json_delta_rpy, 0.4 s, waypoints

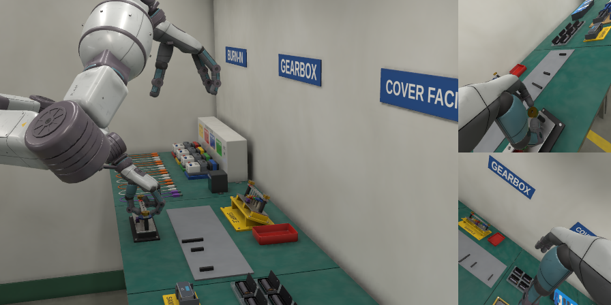R 630 -290 538, 0 0 -100, 100 0 0, 119, tips 21 -14 152, 30 130 154, 6 130 155. L 599 140 81, 2 -1 -100, -85 53 -2, 17, tips 24 -32 133, 25 -84 135, 9 -55 93. Base. Camera 266 -1655 691, 32 92 -22, 94 -34 -2

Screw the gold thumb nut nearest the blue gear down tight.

{"right": {"position": {"x": 0.0, "y": 0.1, "z": 0.0}}, "left": {"position": {"x": 1.8, "y": 0.9, "z": -0.4}, "rotation": {"roll": 0.0, "pitch": 0.0, "yaw": -0.3}, "grip": 0.07, "thumb": {"thumb_x": 0.0, "thumb_y": -4.7, "thumb_z": 0.0}, "index": {"index_x": 1.1, "index_y": 8.6, "index_z": 0.0}, "middle": {"middle_x": 0.0, "middle_y": -0.2, "middle_z": 0.1}}, "base": {"forward": 0.2, "left": 0.0, "turn_left": 0.0}}
